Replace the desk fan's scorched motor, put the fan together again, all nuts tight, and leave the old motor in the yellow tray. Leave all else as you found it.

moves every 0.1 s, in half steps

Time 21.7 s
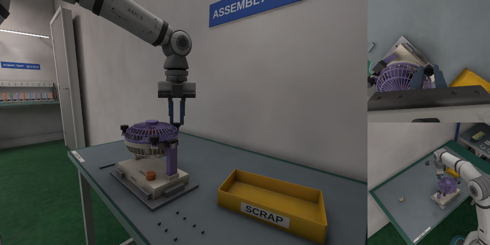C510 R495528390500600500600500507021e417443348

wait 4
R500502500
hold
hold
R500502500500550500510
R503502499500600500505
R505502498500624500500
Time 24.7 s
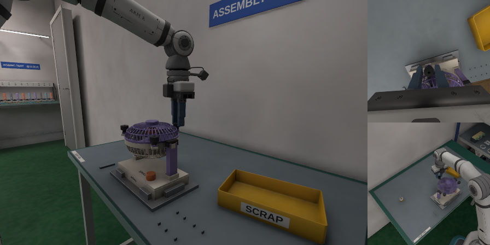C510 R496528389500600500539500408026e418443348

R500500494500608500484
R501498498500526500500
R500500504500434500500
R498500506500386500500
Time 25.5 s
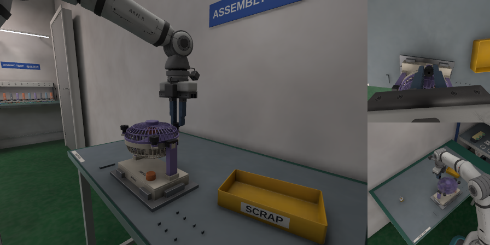C510 R496528390500600500588500453019e417443348

R496500500499392502510
R498500499499474502507
R503500499500566500500
R505498498501614498500
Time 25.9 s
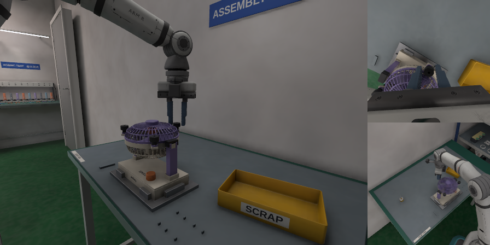C510 R495528390500600500596500472028e417443348

R503498497500624500500
R503500497500624500500
R502500494500624500500
R502500494500624500500
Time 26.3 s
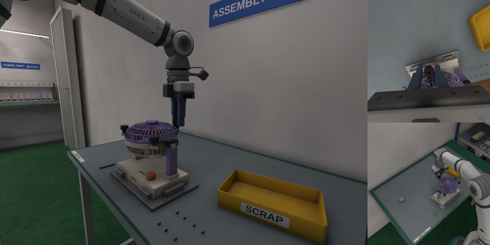C510 R496528389500600500539500408026e418443348

R500498496500608500484
R500500500500526500500
R499500502500434500500
R498500504500386500500
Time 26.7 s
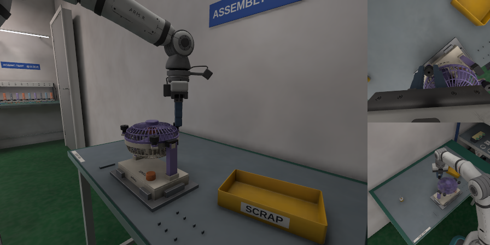C510 R496528389500600500518500402020e418443348

R498500506500376500500
R497500503500374500500
R497500503502374501500
R495500502502376501500
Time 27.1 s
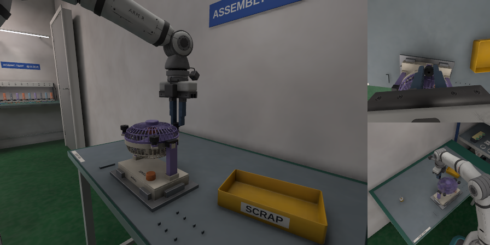C510 R496528390500600500588500453019e417443348

R495500502500392500510
R498500499500476500507
R503500499500566500500
R505500498500614500500
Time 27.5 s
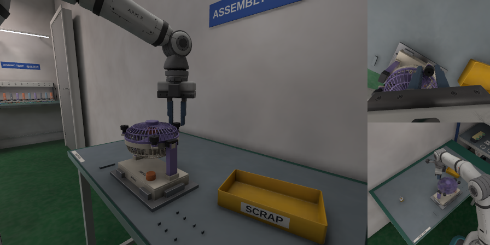C510 R495528390500600500596500473026e417443348

R505500498500624500500
R503498497500624500500
R502498494500624500500
R502500494500624500500
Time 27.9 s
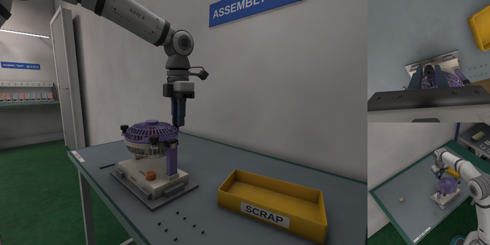C510 R496528389500600500539500408026e418443348

R500500496500608500484
R500500500500526500500
R499500502500434500500
R498500504500386500500
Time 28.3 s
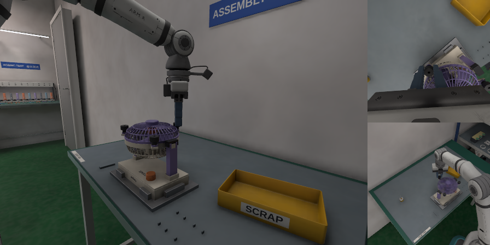C510 R496528389500600500518500402020e418443348

R498500506502376501500
R496500505502376501500
R497500503500376500500
R495500502502376501500
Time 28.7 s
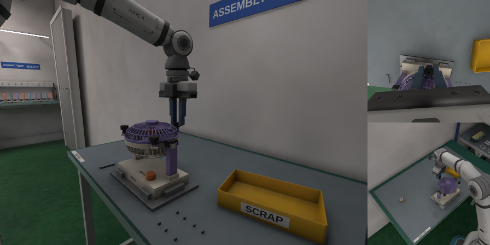C510 R496528390500600500588500452019e417443348

R495500502501392503510
R498500499500474500507
R503500499500566500500
R505500498500614500500
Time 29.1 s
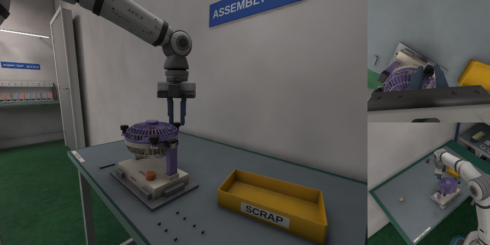C510 R495528390500600500596500472028e417443348

R505500498500624500500
R503498497500624500500
R502498496500624500500
R502500494500624500500
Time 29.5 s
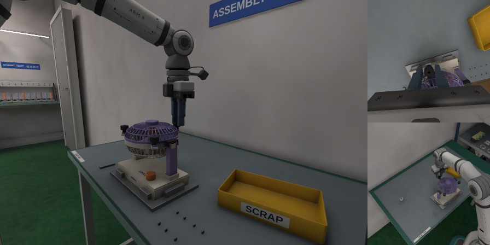C510 R496528389500600500539500408026e418443348

R500500494500608500484
R499500497500526500500
R498500504500434500500
R498500506500386500500
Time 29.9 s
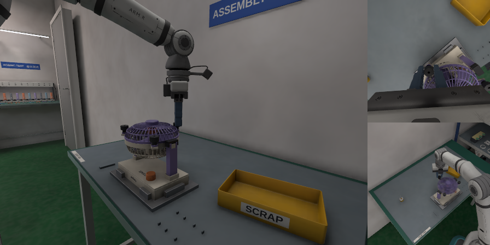C510 R496528389500600500518500402021e418443348

R498500504500376500500
R497500503502376501500
R497500503502374501500
R495500502500376500500
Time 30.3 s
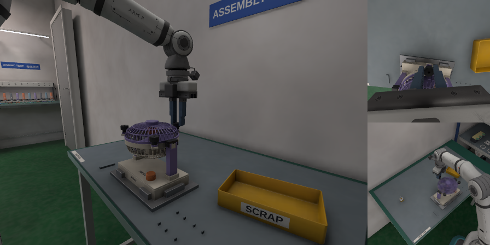C510 R496528390500600500588500453020e417443348

R495500502499384502500
R496500500499426502500
R497500501499470502500
hold
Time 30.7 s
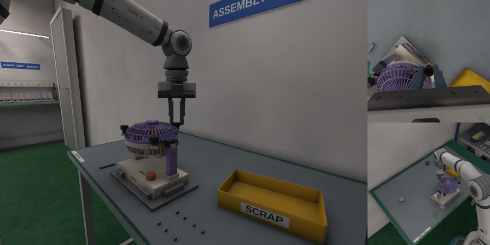C510 R495528390500600500600500507020e417443348

hold
R502500501500550500510
R503500499500600500506
R505500498500624500500
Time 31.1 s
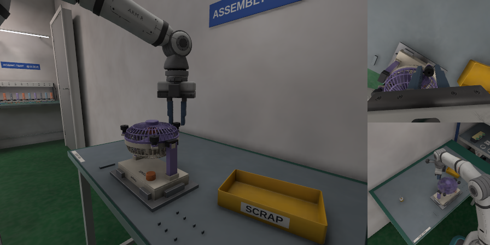C510 R495528390500600500596500473030e417443348

R506498496500624500500
R504498495500624500500
R502500496500624500500
R502500496500624500500
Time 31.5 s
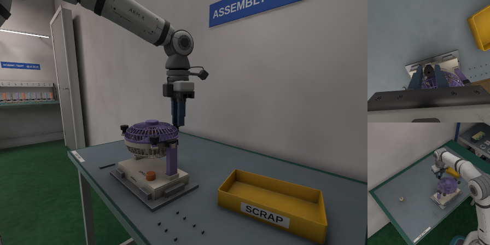C510 R496528389500600500539500408026e418443348

R500500496500608500484
R499500497500526500500
R499500502500434500500
R498500504500384500500
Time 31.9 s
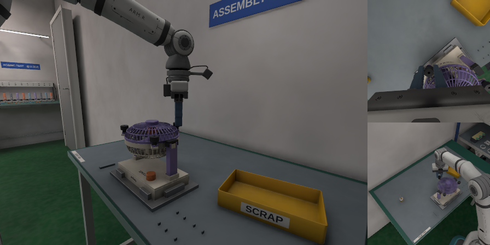C510 R496528389500600500517500402020e418443348

R496500505500374500500
R495500502500374500500
R495500502499376502500
R495500502499376502500
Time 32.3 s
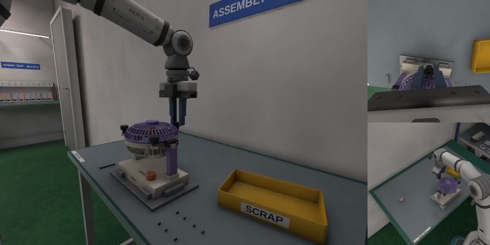C510 R496528390500600500588500453020e417443348

R494500500501392503510
R498500499500476500506
R503500499500566500500
R503500497499614502500
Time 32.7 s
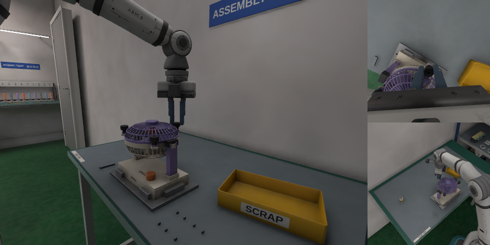C510 R495528390500600500596500473020e417443348

R504500495500624500500
R504498495500626500500
R502498494500624500500
R502500496500624500500
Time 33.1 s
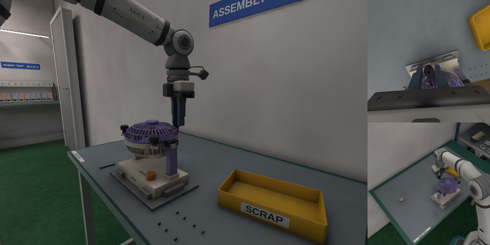C510 R496527389500600500539500408026e418443348

R500500496500608500484
R501498498500526500500
R499500502500434500500
R498500504500386500500
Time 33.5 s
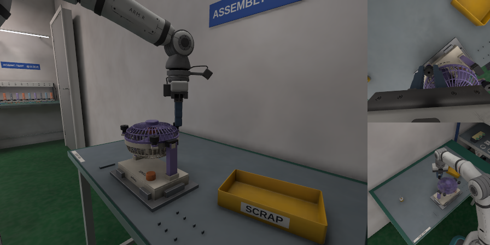C510 R496528389500600500518500402020e418443348

R498500504500376500500
R497500503500374500500
R497500503500374500500
R495500502500376500500
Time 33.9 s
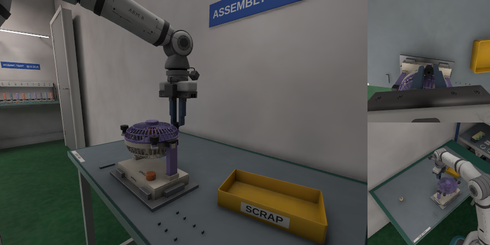C510 R496528390500600500588500453020e417443348

R496500500499392502510
R498500499499476502506
R503500499500566500500
R505498498501614498500
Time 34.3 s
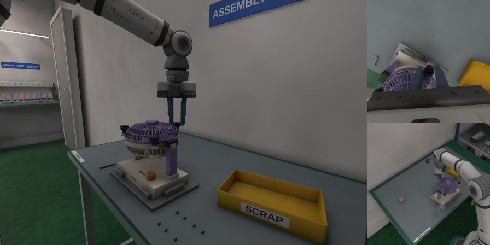C510 R495528390500600500596500473026e417443348

R505498498500624500500
R503500497500624500500
R502500496500624500500
R500500494500624500500
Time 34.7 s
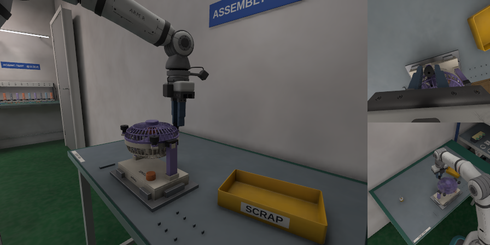C510 R496528389500600500539500408026e418443348

R500498494500608500485
R501498498500526500500
R498498504500434500500
R498498504500386500500
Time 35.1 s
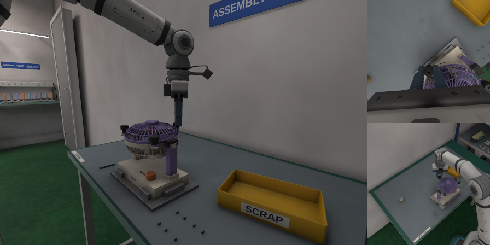C510 R496527389500600500518500402020e418443348

R498498504500376500500
R497498503500376500500
R494498504500374500500
R495496502500376500500
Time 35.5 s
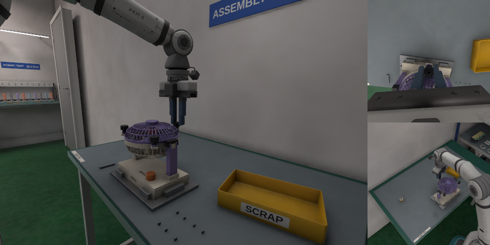C510 R496527390500600500588500453019e417443348

R496496500499384502500
R497498501499426502500
R499500502500470500500
hold
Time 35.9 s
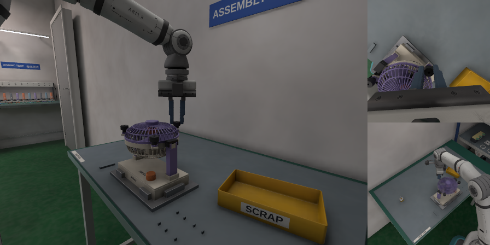C510 R495527390500600500600500507019e417443348

hold
R500474500
R498446499500502500500
R492420503500510500500
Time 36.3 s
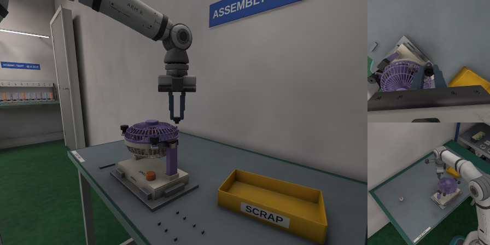C510 R495521390500600500600500506019e416442347

R481414514500522500500
R451426540500530500500
R418452561500536500500
R396488578500540500500
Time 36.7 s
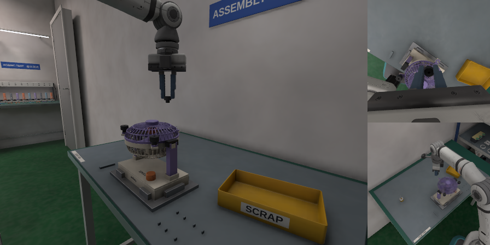C510 R485507397500600500599500486019e408438348

R391522580500542500500
R398558574501540503500
R410584565502540501500
R431610551502542501500
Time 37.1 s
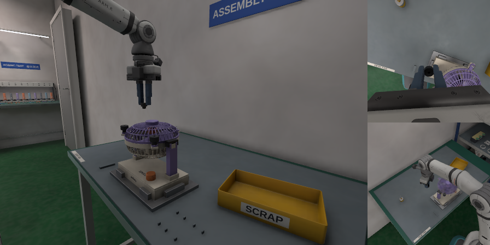C510 R464517413500600500591500458019e399436351

R450628538500542500500
R467638523500542500500
R479638513502540501500
R489626506502532501500
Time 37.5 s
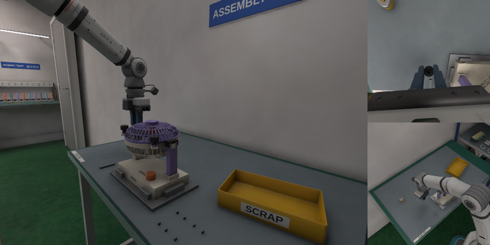C510 R456545419500600500574500433019e403440359

R495608502500520500500
R497576501500510500500
R500544500
R501516498
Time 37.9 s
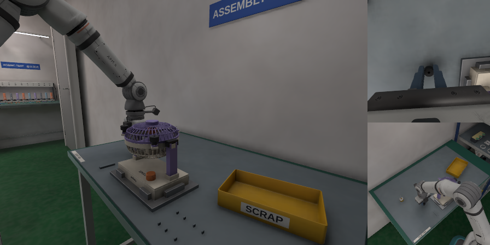C510 R456562419499600500567500426019e408445366

R501504498
hold
hold
R500500500500500500510
R500500500500500500507
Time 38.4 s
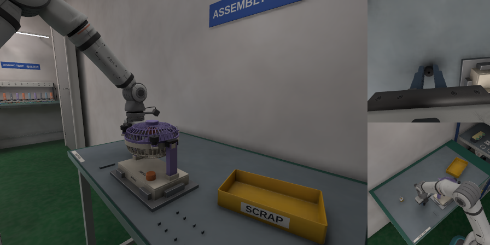C510 R456563419499600500567500426020e408446366

hold
hold
hold
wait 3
R500472500500504500500
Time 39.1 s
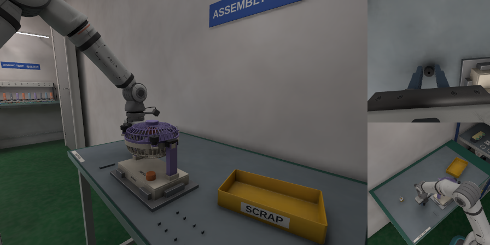C510 R456563419499600500567500426026e408446366

R501442498500514500500
R500410494501546498500
R502392486501578498504
R500384468500598500500
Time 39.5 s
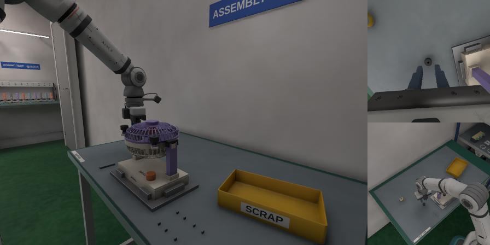C510 R456546418500600501541500409030e402440359

R500388448500602500500
R503404425498604499500
R502422406498602499500
R501446392500602500500
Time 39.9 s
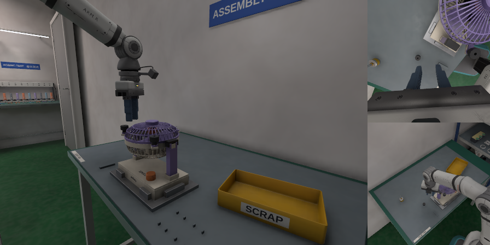C510 R456526403501600500469500405030e393433344

R501464388500598500500
R501482403499582502500
R501494429499560502500
R501500461498532499500
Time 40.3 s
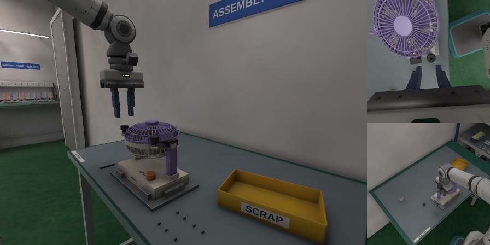C510 R456521383500600501421500439030e385429334

R501500487498510499500
hold
hold
R500512500
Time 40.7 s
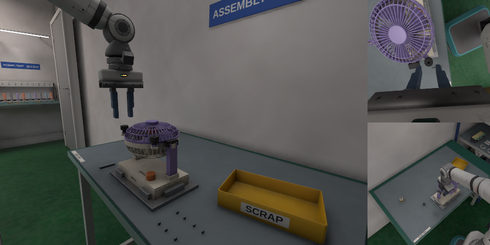C510 R456521381500600500418500443030e385429333

R500526500
R500532500
R500530500
R498522499
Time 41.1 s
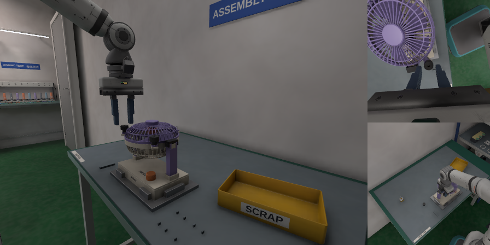C510 R456527381500600500418500443030e387430334

R500512500500500500480
R500504500
hold
hold
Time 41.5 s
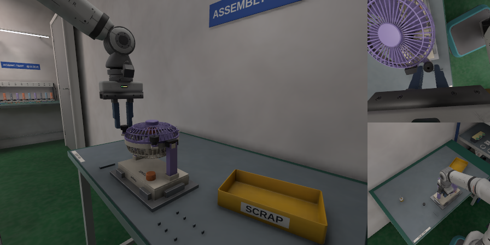C510 R456528381500600500418500443022e387430335

hold
hold
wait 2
R499500497500458500500
R497500497500414500500
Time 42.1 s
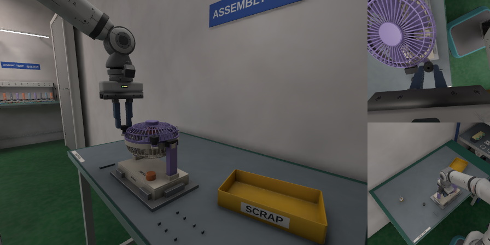C510 R456528381500600500424500435020e387430335

R497500497500394500500
R500500496500392500500
R500500496500392500500
R500500496500394500500
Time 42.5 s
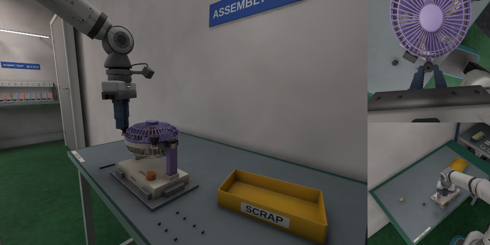C510 R456528380500600500492500400020e387429334

R502500496499394502500
R502500496499408502510
R502500501500484500505
R500500504500570500500
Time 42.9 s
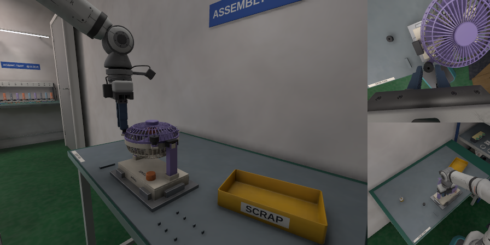C510 R456528380500600500542500409031e387429334

R498500506500616500500
R500500504500624500500
R500500504500624500500
R502498505500624500500
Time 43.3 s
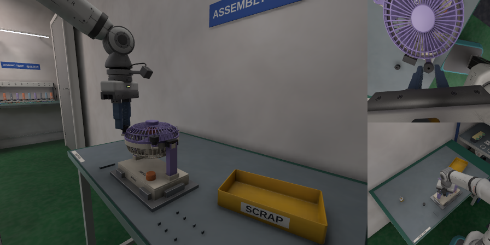C510 R456528381500600500459500409025e387430335

R503498503500624500500
R504500502498608499485
R500500500500526500500
R498500499500434500500
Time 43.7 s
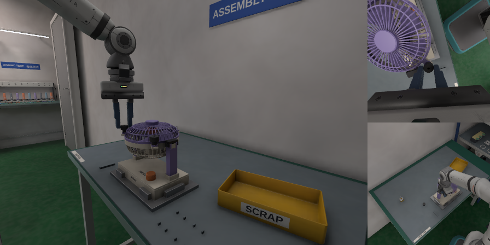C510 R456528381500600500413499450022e388430335

R497498497502386501500
R497498497502376501500
R498498495502374501500
R500498496500374500500
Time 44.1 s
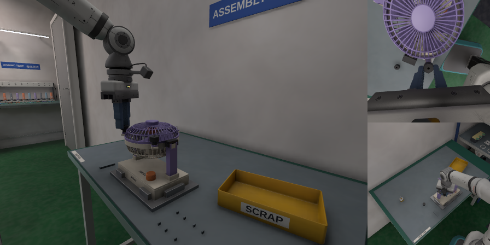C510 R456528381500600500481500402021e387430334

R500498496502376501500
R502498496502392501510
R500498500502476501505
R498500504500566500500
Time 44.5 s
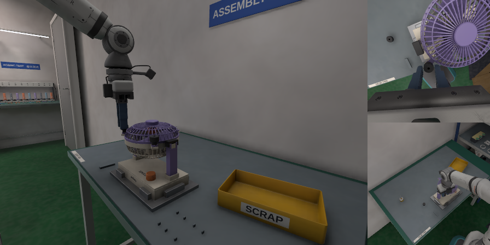C510 R456528380500600500541500409030e387429334

R498500504500614500500
R500500504500624500500
R502500505500624500500
R502500505500624500500
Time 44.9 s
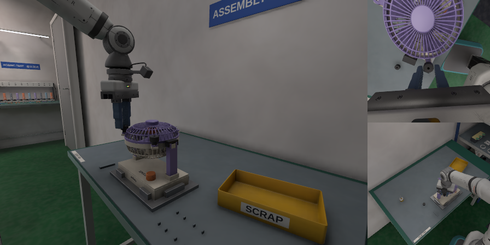C510 R456528381500600500459500409026e387430335

R503500503499624497500
R504500502499608497484
R500500500500526500500
R498500499502434501500
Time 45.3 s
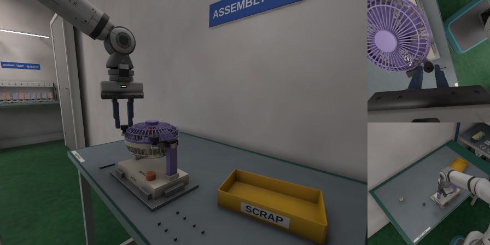C510 R456528381500600500413500450022e388430335

R497498497502386501500
R497498497500376500500
R498498495500376500500
R500498496502376501500
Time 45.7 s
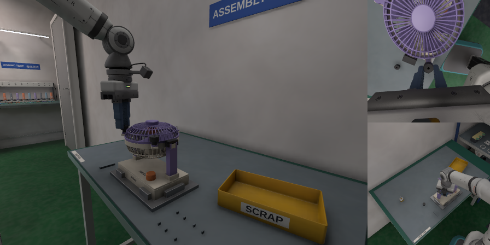C510 R456528381500600500481500402021e387430334

R500498496500376500500
R502498496500392500510
R500498500500474500505
R498498504500566500500
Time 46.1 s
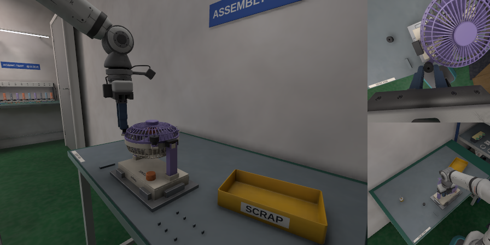C510 R456528380501600500541500409026e386429334

R498500504500614500500
R500500504500624500500
R502500505500624500500
R502500505500624500500
